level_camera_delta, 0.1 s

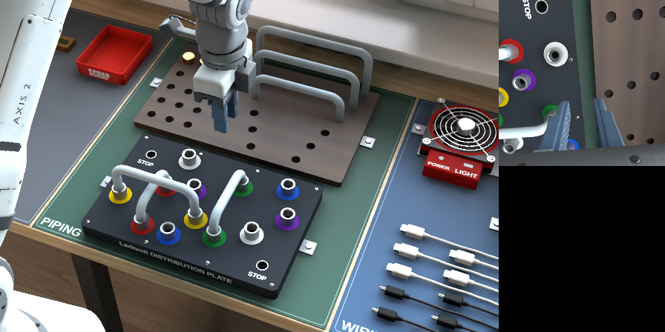R -44 840 859, 0 100 0, 38 0 92, 25. Camera 939, -1 74 67, 100 1 0

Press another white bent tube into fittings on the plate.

R535505536500500500500
